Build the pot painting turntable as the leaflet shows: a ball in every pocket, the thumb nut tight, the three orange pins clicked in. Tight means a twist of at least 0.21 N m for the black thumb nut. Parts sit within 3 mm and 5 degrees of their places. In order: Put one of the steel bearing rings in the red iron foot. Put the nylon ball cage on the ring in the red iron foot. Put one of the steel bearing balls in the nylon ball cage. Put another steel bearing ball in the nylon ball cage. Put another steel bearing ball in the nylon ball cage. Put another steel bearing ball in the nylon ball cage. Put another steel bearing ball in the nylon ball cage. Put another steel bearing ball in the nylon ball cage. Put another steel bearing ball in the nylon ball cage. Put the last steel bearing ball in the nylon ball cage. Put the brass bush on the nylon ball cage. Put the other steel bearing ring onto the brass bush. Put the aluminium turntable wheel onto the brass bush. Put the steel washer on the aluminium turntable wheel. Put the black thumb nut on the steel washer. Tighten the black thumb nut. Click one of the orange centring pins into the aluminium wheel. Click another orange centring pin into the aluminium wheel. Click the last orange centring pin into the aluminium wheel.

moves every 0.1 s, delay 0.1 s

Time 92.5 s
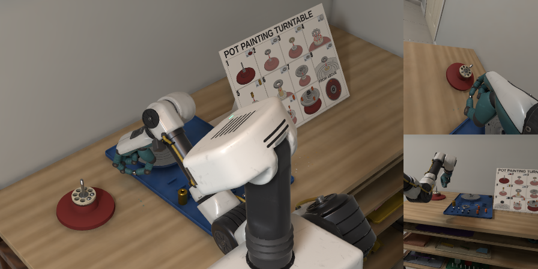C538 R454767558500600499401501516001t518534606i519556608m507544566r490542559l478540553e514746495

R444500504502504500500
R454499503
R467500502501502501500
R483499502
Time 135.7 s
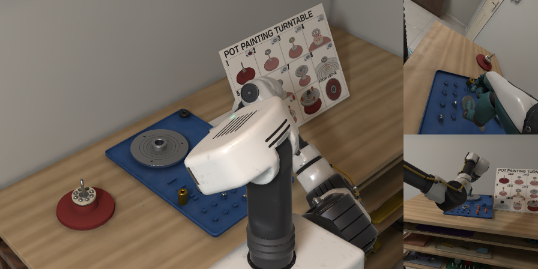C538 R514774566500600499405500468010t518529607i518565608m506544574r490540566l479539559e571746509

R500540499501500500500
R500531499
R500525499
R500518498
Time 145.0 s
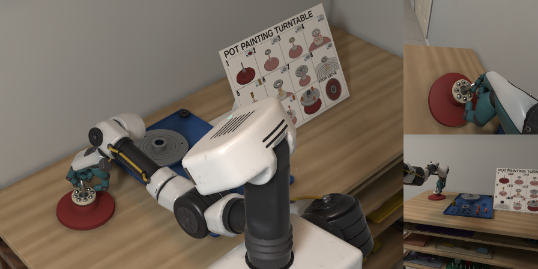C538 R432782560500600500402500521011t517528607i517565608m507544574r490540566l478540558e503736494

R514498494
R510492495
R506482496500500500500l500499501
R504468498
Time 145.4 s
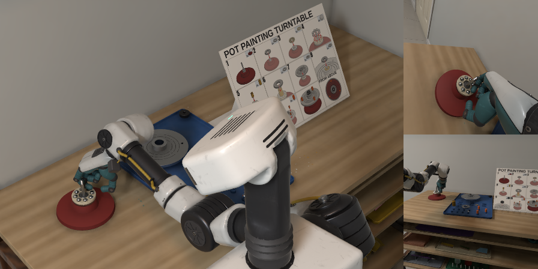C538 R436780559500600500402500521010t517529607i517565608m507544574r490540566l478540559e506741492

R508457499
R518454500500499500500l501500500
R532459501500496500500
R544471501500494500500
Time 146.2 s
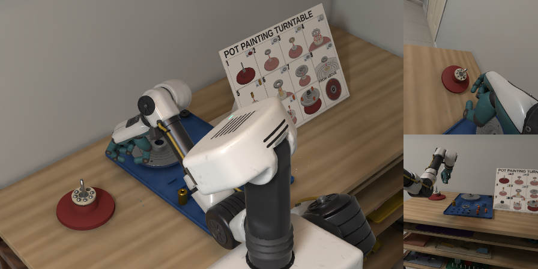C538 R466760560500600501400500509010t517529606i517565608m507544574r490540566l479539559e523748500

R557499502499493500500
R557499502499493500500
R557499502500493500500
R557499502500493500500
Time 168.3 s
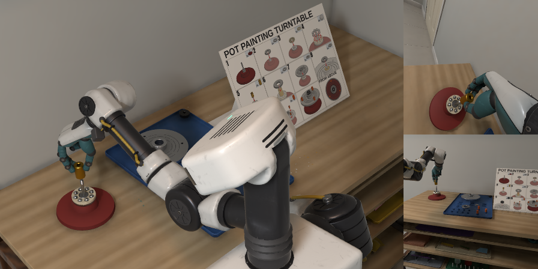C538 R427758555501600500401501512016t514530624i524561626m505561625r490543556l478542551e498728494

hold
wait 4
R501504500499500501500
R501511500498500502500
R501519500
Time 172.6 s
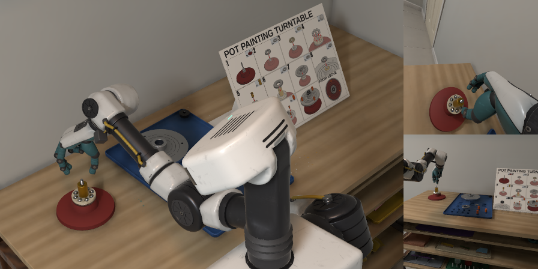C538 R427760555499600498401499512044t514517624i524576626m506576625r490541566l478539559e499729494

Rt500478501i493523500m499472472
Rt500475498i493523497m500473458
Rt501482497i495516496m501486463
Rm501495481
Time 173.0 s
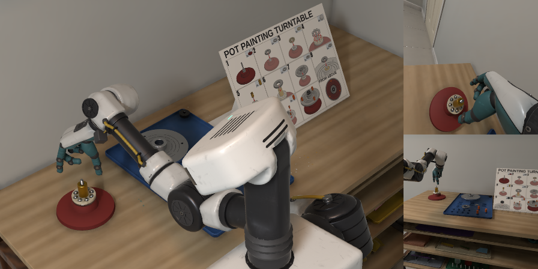C538 R427760555499600498401499512066t515491624i516601625m506544583r490541566l478539559e499729494

Rt500496499m500498493
Rm500500497
hold
Rm500501498
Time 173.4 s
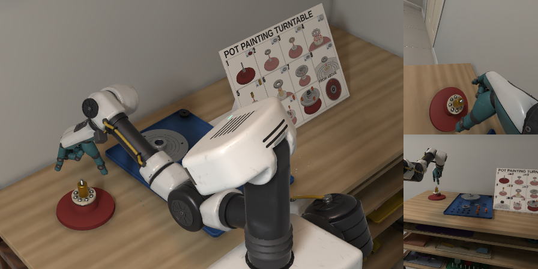C538 R427760555499600498401499512070t515487623i516602625m506543576r490541566l478539559e499729494

Rt500501500i499499500
R507498501499501501500t500512501i499489500
R517498505498502501500t500514501
R532498511496503501500t500514499i500492499
R543498516495503501500t500511493i500492489
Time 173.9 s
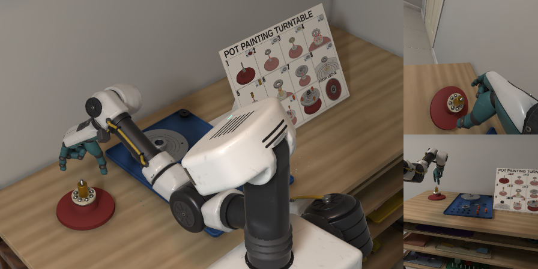C538 R431760557498600496401498514053t515499624i515591626m506544575r490541566l478539559e503732496

R551498519494504501500i500495492
R553499520493504501500t500504494i500496492
R554498520493504501500t500503496i500501499
R554498520493504501500t500505498i501496499m500500499
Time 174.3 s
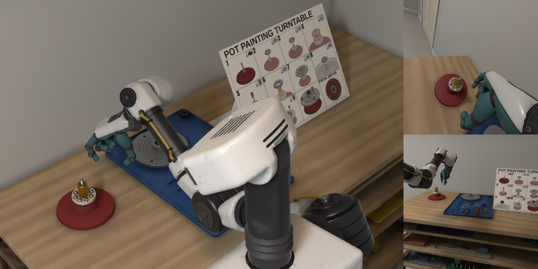C538 R451760564496599488402498519040t515509617i515584617m506544575r490541566l478539559e517738504

R553498519493505502500t499501498i500499499m500500499
R554499519493505501500t500500498m501500500
R554499520493504501500m500500501
R554498520493504501500i500501499
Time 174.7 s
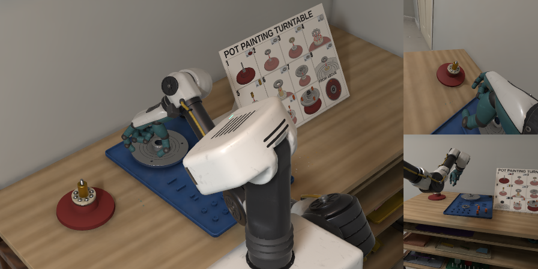C538 R471760572493598480403498525037t515511614i515583616m507544574r490541566l478539559e533739511

R553498520493505502500
R554498520494505502500
R553499519494504501500
R552499518494504501500
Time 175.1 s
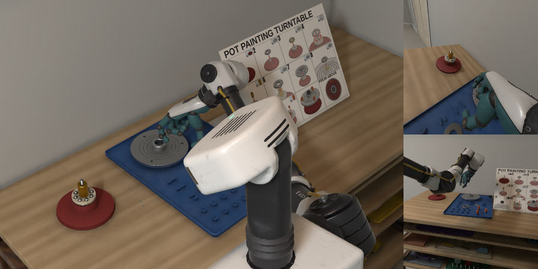C538 R492760580489595472405498531038t515511614i515583615m506544575r490541566l478539559e548735517

R543498515494504501500
R534497511496503501500
R520497506
R509498501499500500500
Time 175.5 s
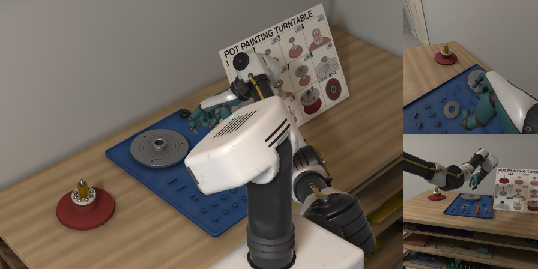C538 R508760586486593466406499535038t515511614i515583615m506544575r490541566l478539559e554730520

R502498499
hold
hold
hold
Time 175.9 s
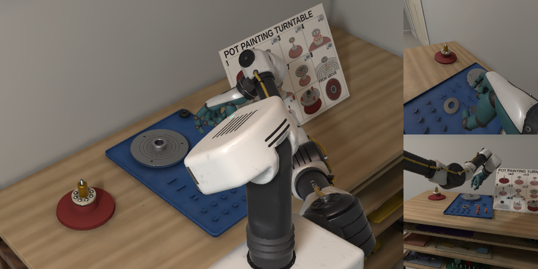C538 R509760587487593465406500535038t515511614i515583615m506544575r490541566l478539559e554729520

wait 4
R498507493
R496517488
R493530482
R491537479
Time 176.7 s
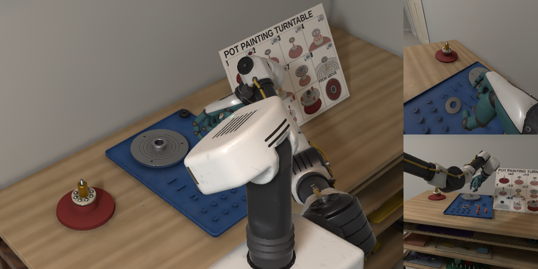C538 R508767584487593465406500535038t515511614i515583615m506544575r490541566l478539559e556735517

R491542476
R491541477
R493535482
R495528489
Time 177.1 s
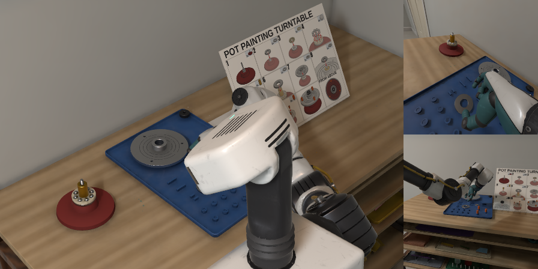C538 R504784575487593465406500535038t515511614i515583615m506544575r490541566l478539559e560746511

R498522494
R500519497
R500515498
R500510498
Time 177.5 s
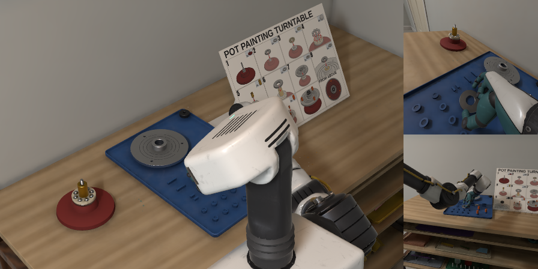C538 R504791574487593465406500535038t515511614i515583615m506544575r490541566l478539559e559748509

R500505498
hold
hold
Rt500503496i501495493
Rt500505494
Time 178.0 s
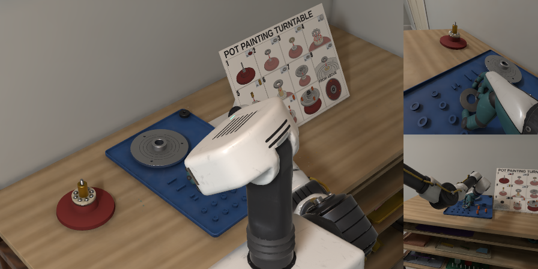C538 R504792574487593465406500535038t516511613i515583614m506544575r490541566l478539559e558748509

Rt500505494i501495494
R500498499t499500501i499500501
Rt499503503i500495501m500500498r500500499l500500499
Rt499504502i500493499m500500497r500500498l501501498
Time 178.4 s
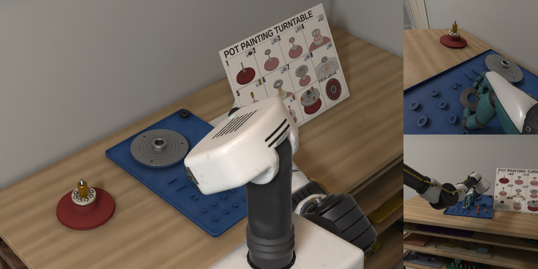C538 R504793574487593465406500535033t516514610i515579610m506544574r490541566l478539559e558748509

Rt500505498i501494497
Rm500500498
Rt500505498i501494497r500500499l500500499
Rt500507499i501493498m500500499r500500499
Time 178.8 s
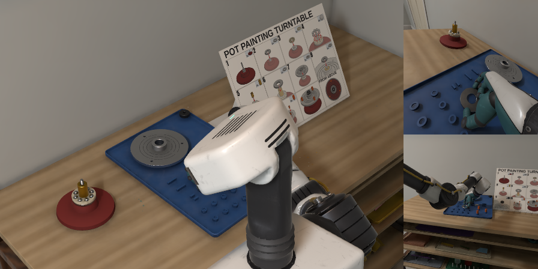C538 R504793574487593465406500535033t516514609i516579608m506544571r490541564l479540557e558748509

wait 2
Rt500509498i501491497m500500498r500501499l500500499
hold
Rt500510498i501490497r500500498l500500499
hold
Rt501512498i502489497m500500499l500500499
R500497498
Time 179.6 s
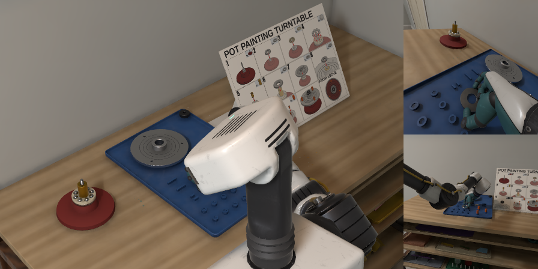C538 R504793574487593465406500535033t516514609i516579608m506544569r490541561l478540556e558748509

Rt500513497i502487496r499501499
hold
R500497499t500515497i502486496m500500499l501501499
hold
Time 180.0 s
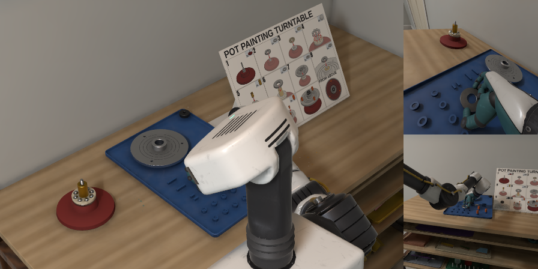C538 R504793574487593465406500535032t516514609i516579608m506544568r490541560l478540555e558748509

Rt500516496i502485495r500500499
hold
Rt501517496i502483495m500500499l500500499
hold
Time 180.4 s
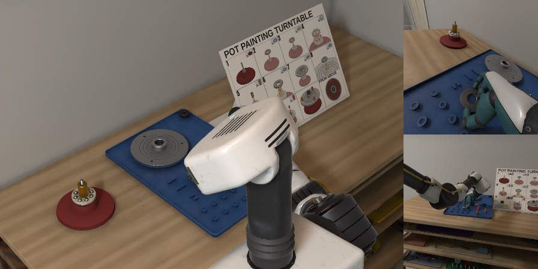C538 R504793574487593465406500535032t516514609i516579608m506544567r490541560l479541554e558748509

Rt501519495i503482494m500501499r500501499
hold
Rt501520495i503481493m500500499l500500499
R500497498
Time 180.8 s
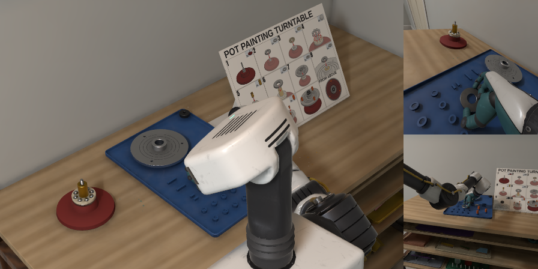C538 R504793574487593465406500535033t516514609i516579608m506544566r490542559l478541553e558748509

R500496498t501522494i504480492m500500499r500500499
R501493499
R501483499t501523493i504479491m500501499r500500499l501501499
R500472499500501500500
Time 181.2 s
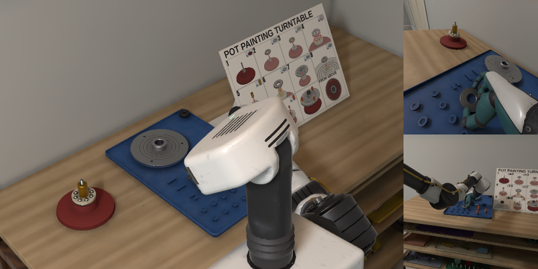C538 R504791575487593465406500535033t516514610i517579609m506545565r490542558l478541553e559748509

R498459498500502500500t501524493i503478491m500500499
R495451497500503500500
R485448494501504500500t501525492i503476490m500500499r500501499
R473452491500505500500
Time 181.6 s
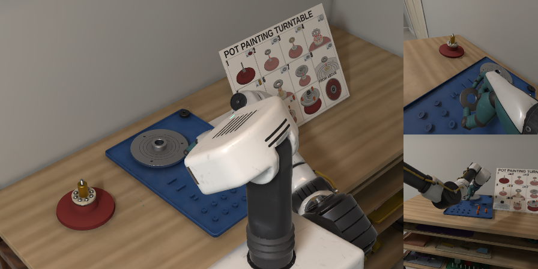C538 R502774574485593466408500539032t516514610i517579609m506545564r490542558l479541552e561746510

R460466487500506500500t502527491i503475489m500500499l500500499
R450479486500506500500
R445491484500505500500
R443495485500505500500
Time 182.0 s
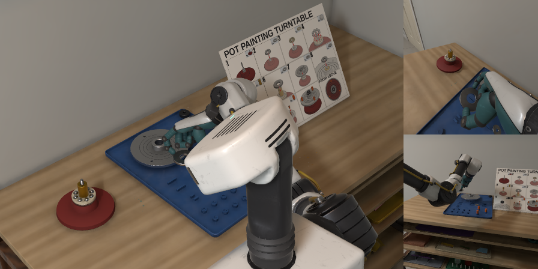C538 R484765569483593467411500546032t517514610i517579608m506545563r490543557l478541551e548748509

R444498484500505500500
R444498484501505500500
R444497484501505500500
R444497484501505500500
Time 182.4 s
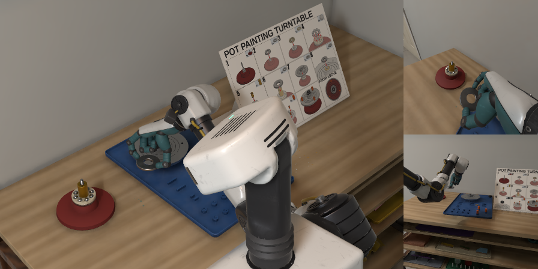C538 R459765563480593468415500553032t517514610i517579608m506545563r490543557l478541551e529748503

R444497484501505500500
R445498484501505500500
R446498484501505500500
R449498485501504500500
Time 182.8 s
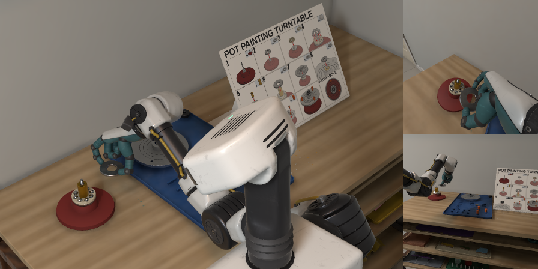C538 R440765558479593470418500557032t517514610i517579608m506545563r490543557l478541551e512744496

R458498487501503500500
R470498491501503500500
R484498495
hold
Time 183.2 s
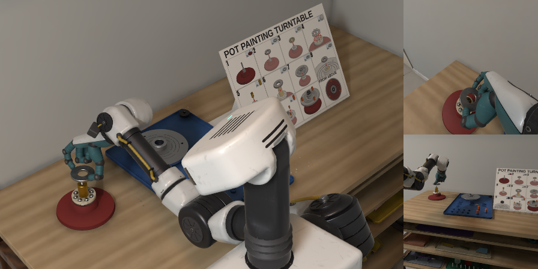C538 R427765555478593471420500560032t517514610i517579608m506545563r490543557l478541551e504738492

hold
R500498498
hold
hold
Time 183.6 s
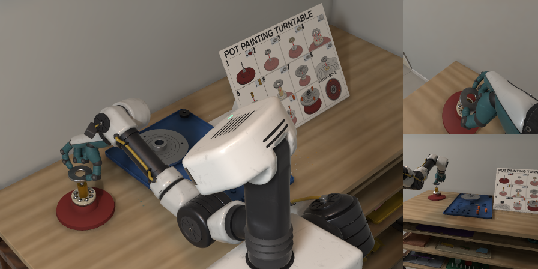C538 R427765555478593471420500560032t517514610i517579608m506545563r490543557l478541551e504738492

hold
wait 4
R501508499500500498500t500527490r500500499
R502519498500500497500
R501527498500499497500
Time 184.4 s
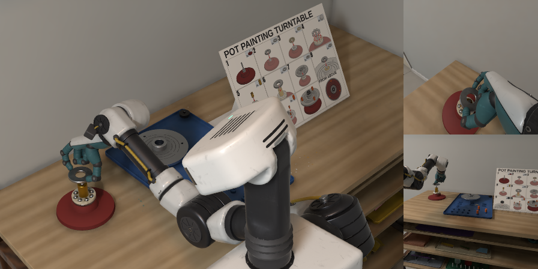C538 R427769555480594471420501560032t517515610i517579609m506545563r490543556l478541551e504739492

R501526498
R500521499
R501515499
R500507499
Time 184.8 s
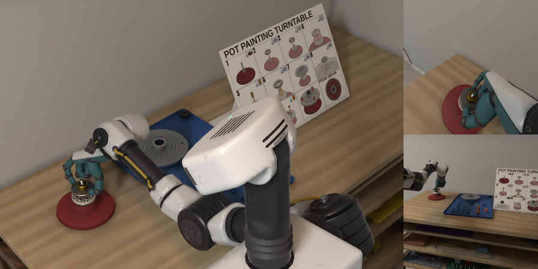C538 R427778555481594471420502560032t517515610i517579609m506545563r490543556l478541551e504740492

hold
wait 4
R500497498
hold
hold
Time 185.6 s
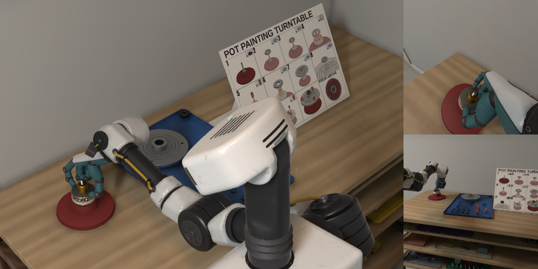C538 R427779554481594471420502560032t517515610i517579609m506545563r490543556l478541551e504740491

hold
Rt499514496i501486496
Rt501500500i500499500
Rt500498503i500502504
Rt500497506i500504506
Rt500497505i500505507m500500501r500500501l500500501
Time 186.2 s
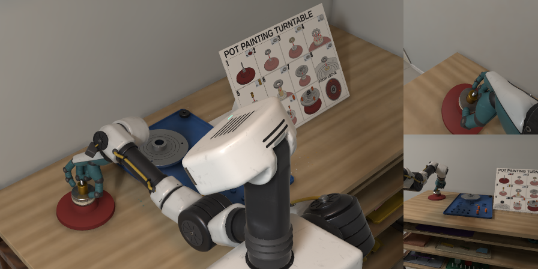C538 R427779554481594471420502560035t517513613i517581612m506545563r490543556l478541551e504740491

Rt499498502i499503504m500499505r500498503l500499503
Rt499498500m500500506r500498506
Rt498498500r500499504l501498506
Rm500501505r500500504
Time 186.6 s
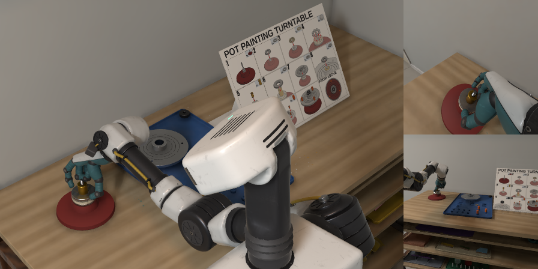C538 R427778555481594471420502560039t516510615i516584616m506544568r490541561l478540554e504740491

Rm500500504r500500502
R499494498m500500505r500500502
R499484498m500500505r500499501
R499471498m500499505r500499501
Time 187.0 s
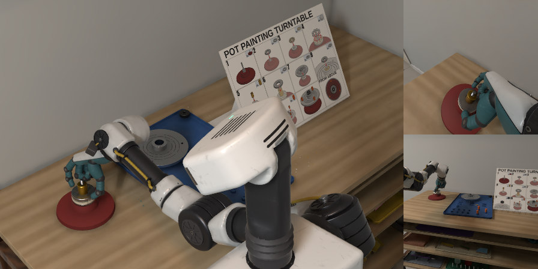C538 R427775555481594471420502560040t515509615i516584616m506544574r490541564l479539558e504740492

R500459498m500499502r500499501l500500501
R501459498m500499500r500500502
R501465499i499500500m500500499l500500501
R500477499l500500501
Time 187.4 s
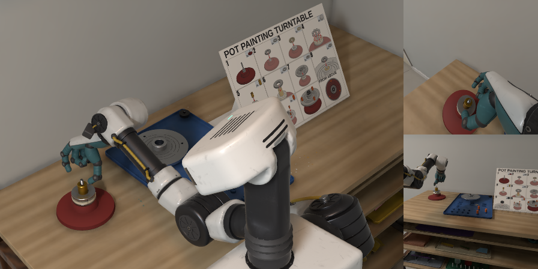C538 R427761554481594471420502560039t515509615i515584616m506543574r490540565l479539559e503736493

R500488499
hold
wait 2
Rt500499501i500501502m500500501
Rt500495504i502506505m499501511
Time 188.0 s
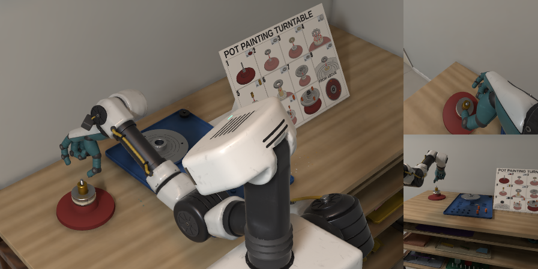C538 R427760555481594471420502560040t515509616i515584617m506543574r490540566l478539559e502735493

Rt503488507i504514508m498514534
Rt496483507i505515507m499537547
Rt498485504i506511504m501558538
Rt501491501i505504501m502545518
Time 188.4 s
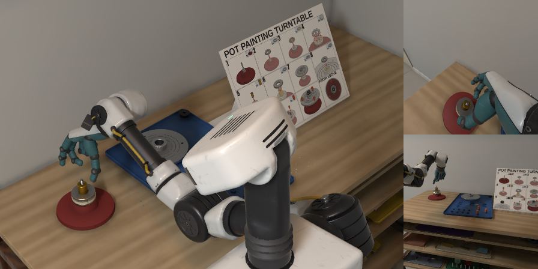C538 R427760555481594471420502560082t513492624i520602625m505576622r490540566l478539559e502735493

Rt502496499i504504499m502527502
Rm501512499
Rm500507500
R505498502500501499500t499511501i500486501m500487500
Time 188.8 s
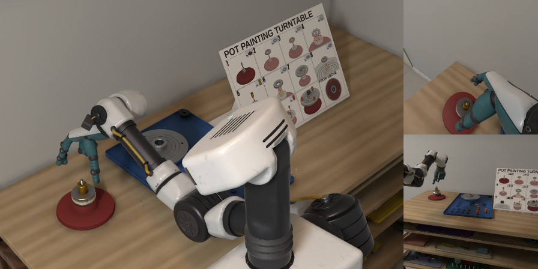C538 R427760555481594471420502560096t515488623i524606624m507605625r490540566l478539559e502735493

R514498508501502499500t500517501i500484501m500488500
R525498517503503498500t500516501m500488500
R535499523504504497500t500512500i500490500m500488500
R542498528505505496500t500505500i500497500m500495500
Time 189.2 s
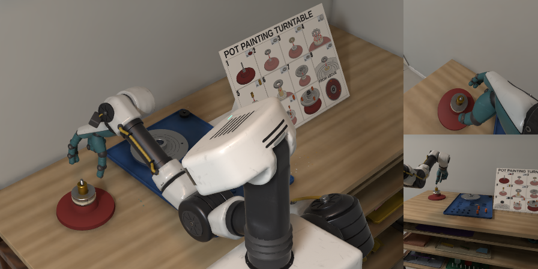C538 R435760561482595475422502563069t515506624i524589625m507590625r490540566l478539559e506737496

R546498530505505495500t500519499i499489500m500488499r500500498l501500498
R546497531505505495500t500504500i500499500m500499500r500500501l501500500
R546498531505505495500t501517498i500492499m500491498r500500499l500500499
R545498531505505496500t500494500i501501500m500501500r500500501l500500501
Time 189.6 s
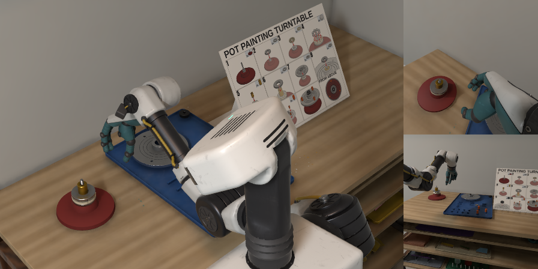C538 R453760574487597482427503568050t515517624i523582625m507582625r490540565l479539559e515740502

R545498531505505495500
R545498531505505495500m500503501
R546498531505505495500i500501500
R546498531506505496500
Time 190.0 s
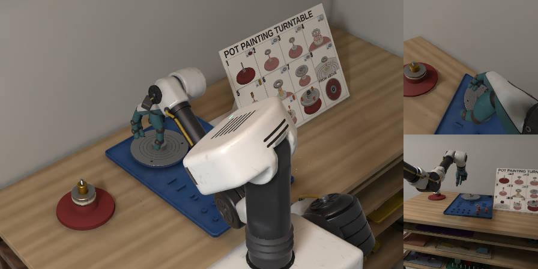C538 R471760587492599489432503573055t515512624i524582625m507582625r490540566l479539559e525739508

R545498530506505496500
R544498530505505496500
R543498529505505495500
R539498526504505496500
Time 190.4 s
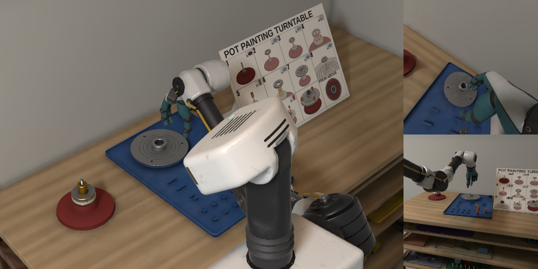C538 R489760600497600496437501578056t515512624i524582625m507582625r490540566l479539559e533737513

R530497520504504497500
R518497512503502498500
R508498504
hold
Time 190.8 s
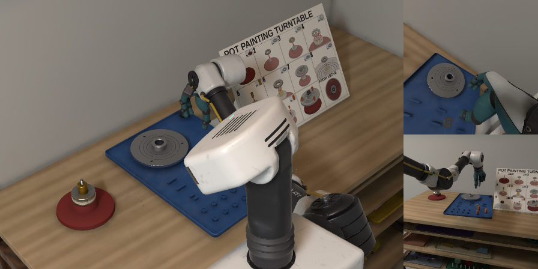C538 R498760606500600500440500580056t515512624i524582625m507582625r490540566l479539559e537735515

hold
hold
B500497505
B499487518
B499475535
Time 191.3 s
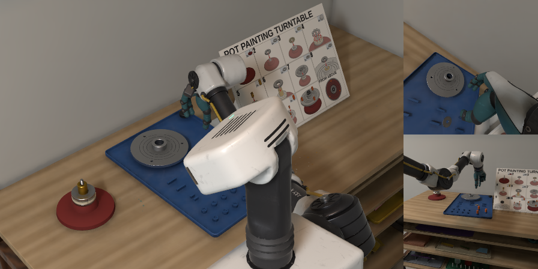C538 R496760606500600500439500579056t515512624i524582625m507582625r490540566l479539559e536735516

B499465549
B499460556
B499461553
B500469542
